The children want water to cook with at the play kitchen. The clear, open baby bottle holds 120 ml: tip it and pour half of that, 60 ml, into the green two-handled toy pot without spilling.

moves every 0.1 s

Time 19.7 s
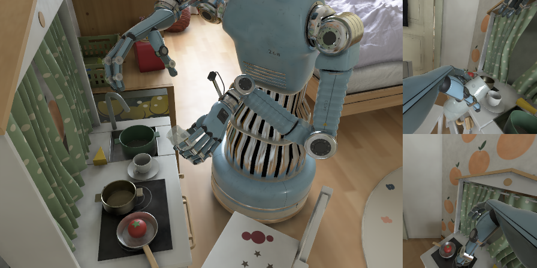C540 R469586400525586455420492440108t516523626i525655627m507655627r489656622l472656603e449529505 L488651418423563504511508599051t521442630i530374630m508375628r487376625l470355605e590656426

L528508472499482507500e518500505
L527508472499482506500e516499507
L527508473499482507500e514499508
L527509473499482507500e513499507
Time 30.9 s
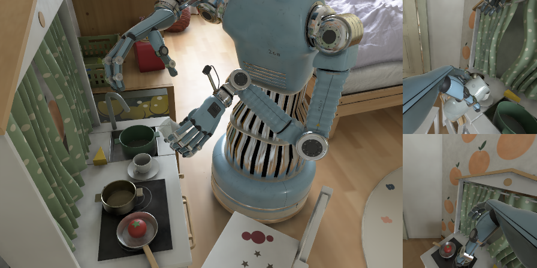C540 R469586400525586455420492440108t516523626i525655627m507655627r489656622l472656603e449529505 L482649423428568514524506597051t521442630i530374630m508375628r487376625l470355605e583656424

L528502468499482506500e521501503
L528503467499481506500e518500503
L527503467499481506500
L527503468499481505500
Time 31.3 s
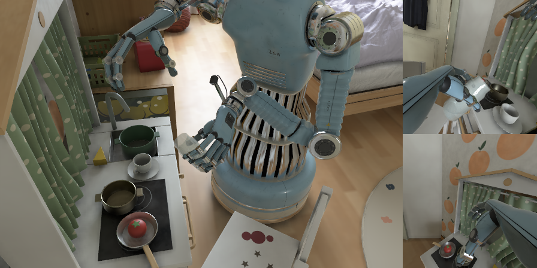C540 R469586400525586455420492440108t516523626i525655627m507655627r489656622l472656603e449529505 L493650407421561492496508600051t521442630i530374630m508375628r487376625l470355605e592656426

L527505469499481505500
L527507470498481506500
L527509471498482507500e511499503
L527512472498482507500e510499502
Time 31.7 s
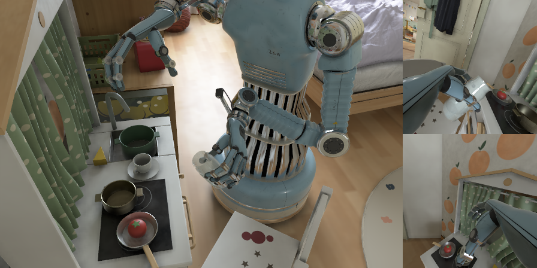C540 R469586400525586455420492440108t516523626i525655627m507655627r489656622l472656603e449529505 L504652395420553472472508596051t521442630i530374630m508375628r487376625l470355605e598656428

L526516474497482507500e508500505
L526520476496483507500e507500506
L525524478495483508500e505500507
L525529481494483509500e502501508
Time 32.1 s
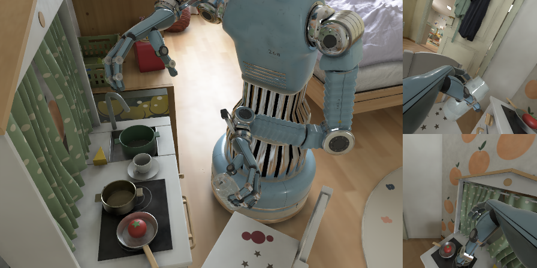C540 R469586400525586455420492440108t516523626i525655627m507655627r489656622l472656603e449529505 L517662382425539446444508583051t521442630i530374630m508375628r487376625l470355605e602655430

L524534485493484509500e498502508
L524538487492485508500e494503509
L523541490492486509500e488503509
L522545492492486509500e481504508
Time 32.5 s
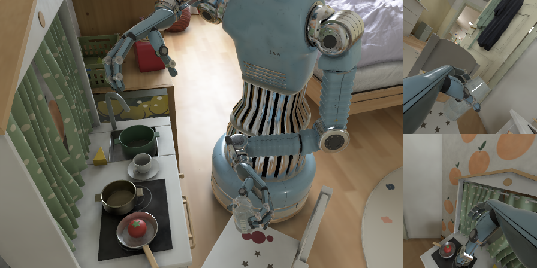C540 R469586400525586455420492440108t516523626i525655627m507655627r489656622l472656603e449529505 L527678375435520426426509567051t521442630i530374630m508375628r487376625l470355605e599656434

L521546492491486509500e473504507
L520547492491487509500e466503506
L517546494494489507500e460501504
L512544496497492505500e456498502
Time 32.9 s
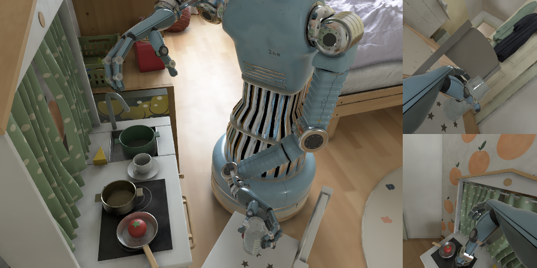C540 R469586400525586455420492440108t516523626i525655627m507655627r489656622l472656603e449529505 L535696372447503416416507554051t521442630i530374630m508375628r487376625l470355605e584658436

L507535498499496502500e462496500
L503525500e470496498
L501519500e475495497
L500513500e478495498
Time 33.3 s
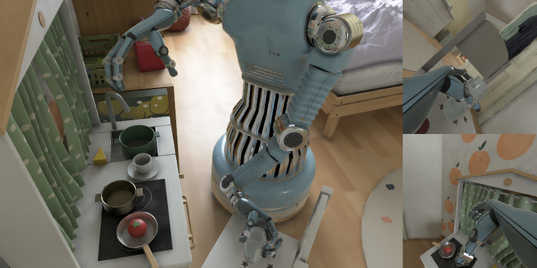C540 R469586400525586455420492440108t516523626i525655627m507655627r489656622l472656603e449529505 L537708371449500414414507551051t521442630i530374630m508375628r487376625l470355605e568656436

L500507500
hold
hold
hold
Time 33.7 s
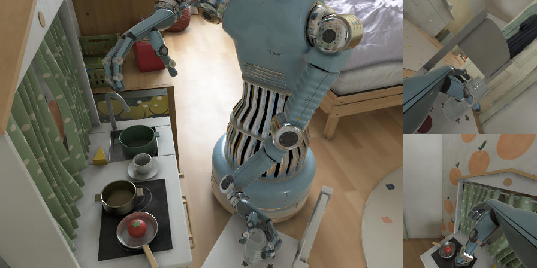C540 R469586400525586455420492440108t516523626i525655627m507655627r489656622l472656603e449529505 L537710371449501414414506551051t521442630i530374630m508375628r487376625l470355605e565655436

Lt500490499i500506500m500504499r500505500l500502501
Lt500497500i500502500m500502500r500502500l500501500
Lt500501498i500499500m500499500r500499500l500499500
Lt500503498i500497500m500497500r500497500l500495499
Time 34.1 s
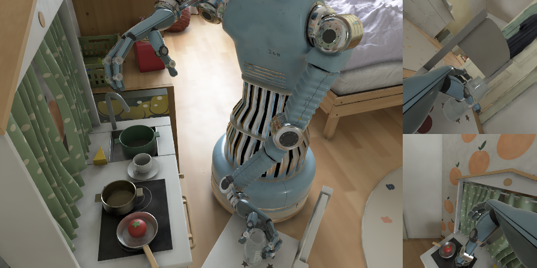C540 R469586400525586455420492440108t516523626i525655627m507655627r489656622l472656603e449529505 L537710371449502414414506551055t520445629i530373630m508374628r487375625l470355605e565655436

Lt500504498i501495500m500495500r500495500l500494500
Lt498519498i499482499m499483500r501485500l500487495
Lt497526498i500470496m499474499r501476498l502494499
Lt497532497i495475496r501473497
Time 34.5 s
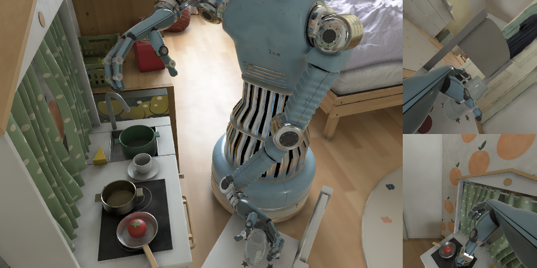C540 R469586400525586455420492440108t516523626i525655627m507655627r489656622l472656603e449529505 L537710371449502414414506551098t518465627i530349629m507352628r488355625l471344602e565655436

Lt498520498i495489498m499487499r501485497l502504504
Lt499509499i496500500r501494498l501502502
Lt499501500l501500501
Li499501500l500498498
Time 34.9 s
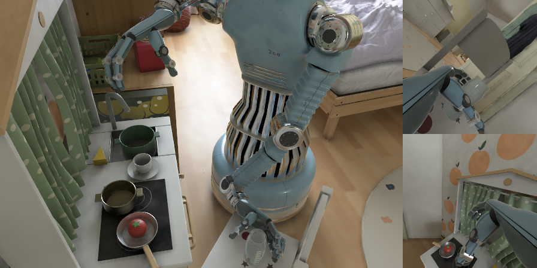C540 R469586400525586455420492440108t516523626i525655627m507655627r489656622l472656603e449529505 L537710371449502414414506551108t517476627i526344627m506344627r489344622l472345604e565655436

hold
hold
hold
hold
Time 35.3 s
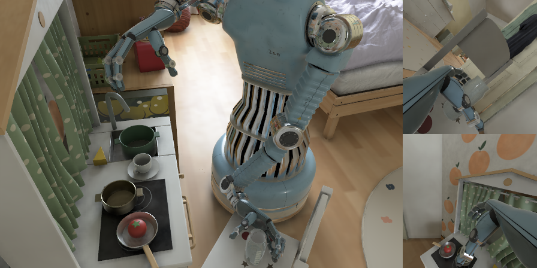C540 R469586400525586455420492440108t516523626i525655627m507655627r489656622l472656603e449529505 L537710371449502414414506551108t517476627i525344627m506344627r489344622l473347606e565655436

hold
hold
L500499500
L500493501
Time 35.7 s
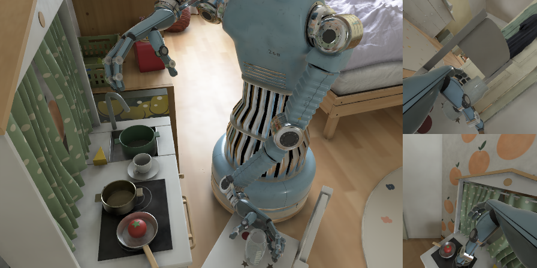C540 R469586400525586455420492440108t516523626i525655627m507655627r489656622l472656603e449529505 L537709371449502414414506551108t517476627i525344627m506344627r489344622l473347606e565655436

L501484502
L502475503
L503466504
L504460505e539502496
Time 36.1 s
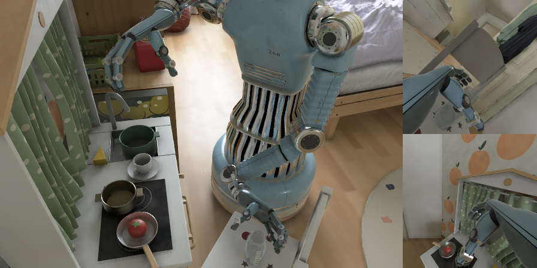C540 R469586400525586455420492440108t516523626i525655627m507655627r489656622l472656603e449529505 L538697373450503414414506550108t517476627i525344627m506344627r489344622l473347606e581657436

L504456506e534500497
L503455506e529500508
L503456505e523500519
L504459505498500501500e518499515
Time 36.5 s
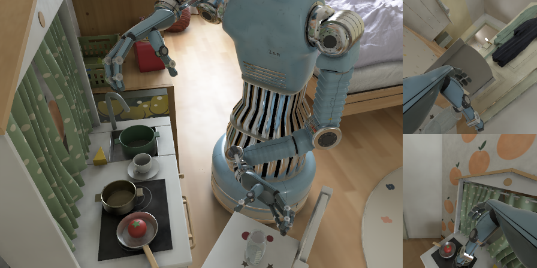C540 R469586400525586455420492440108t516523626i525655627m507655627r489656622l472656603e449529505 L539678375450503414414505550108t517476627i525344627m506344627r489344622l473347606e595657439

L503464505e513499513
L502474503e508499514
L501482502e504499510
L501490501
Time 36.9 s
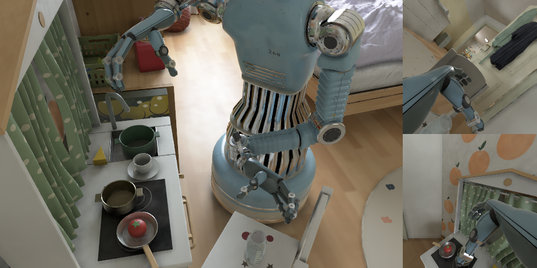C540 R469586400525586455420492440108t516523626i525655627m507655627r489656622l472656603e449529505 L540667376450502414414505550108t517476627i525344627m506344627r489344622l473347606e599657444

hold
hold
hold
hold
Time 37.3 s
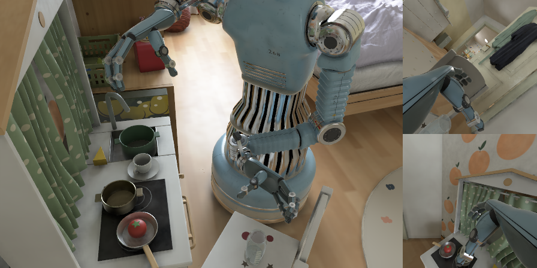C540 R469586400525586455420492440108t516523626i525655627m507655627r489656622l472656603e449529505 L540667376450501414414506550108t517476627i525344627m506344627r489344622l473347606e599657444

hold
hold
hold
hold
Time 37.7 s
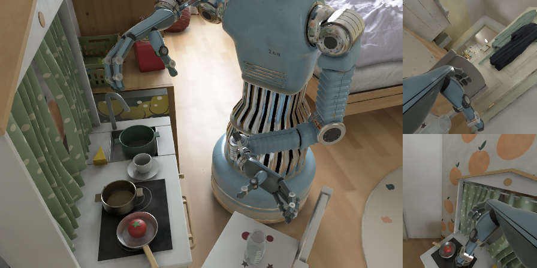C540 R469586400525586455420492440108t516523626i525655627m507655627r489656622l472656603e449529505 L540667376450501414414506550108t517476627i525344627m506344627r489344622l473347606e599657444

hold
hold
hold
hold
